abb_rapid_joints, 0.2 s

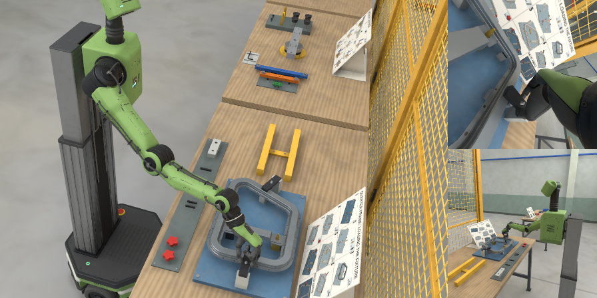R joints 51 21 39 -49 -20, 714 -452 78, 1 -44 -90, 100 0 1, 12, tips 13 28 124, 15 66 125, 7 45 63, -11 43 56. Torso joints 777. Base. Camera 824 -1492 1403, -16 76 -63, 96 28 8
MoveAbsJ [51.3,21.1,38.9,-48.7,-20.3], vmax, fine, tool0;
g_MoveTo 12.2;
Set_thumb [13.1,28.3,124.3];
Set_index [15.2,66.3,125.4];
Set_middle [6.8,44.8,62.9];
Set_ring [-10.7,43.4,56.1];
Set_torso [777.0];
Set_base [0.0,0.0,0.0];

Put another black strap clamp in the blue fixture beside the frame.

MoveAbsJ [51.2,20.9,38.5,-48.1,-22.4], vmax, fine, tool0;
g_MoveTo 0.0;
Set_thumb [14.4,40.4,121.2];
Set_index [17.0,53.4,121.8];
Set_middle [6.8,44.9,63.0];
Set_ring [-10.7,43.5,56.1];
